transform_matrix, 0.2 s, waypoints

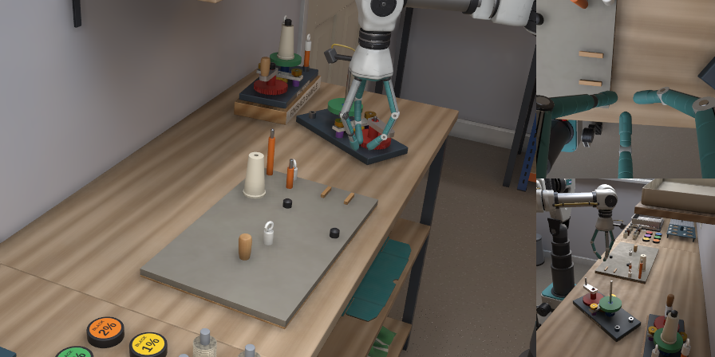R 454 -354 117, -2 1 -100, -41 -91 0, 21, tips 0 -18 198, 15 9 198, -14 8 198. Base. Camera 60 949 746, 37 -80 -47, -89 -44 6
matrix: 0.913 -0.408 -0.015 0.454 -0.408 -0.913 0.012 -0.354 -0.019 -0.005 -1.000 0.117; gripper: 0.021; thumb: 0.000 -0.018 0.198; index: 0.015 0.009 0.198; middle: -0.014 0.008 0.198
base: 0.000 0.000 0.000

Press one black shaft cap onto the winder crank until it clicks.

matrix: 0.913 -0.408 -0.017 0.443 -0.408 -0.913 0.012 -0.281 -0.020 -0.004 -1.000 0.101; gripper: 0.029; thumb: 0.000 -0.021 0.199; index: 0.018 0.011 0.199; middle: -0.019 0.010 0.199
